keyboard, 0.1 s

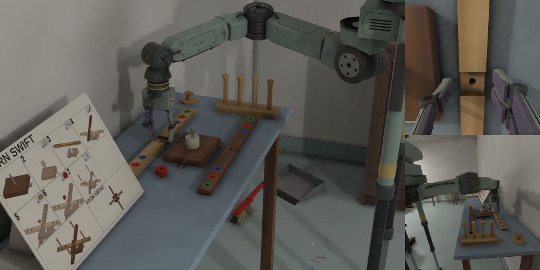R -131 865 1773, 0 100 0, -94 0 35, 55. Base. Camera 898, 0 44 90, 100 1 0

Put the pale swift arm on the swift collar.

> f3
